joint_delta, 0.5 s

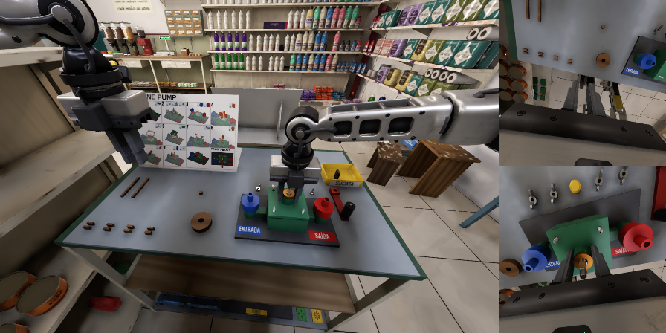R joints 104 35 -108 104 -81 78 75, 429 -125 106, 0 0 -100, -14 -99 0, 32. L joints 130 47 -112 104 -63 92 45, 413 211 262, 1 0 -100, -13 -99 0, 16. Torso joints 366. Base. Head -3 38. Camera 126 -5 452, 79 -4 -62, -5 -100 0

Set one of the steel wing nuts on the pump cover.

R499500500501499499501518 B500500500 E500499
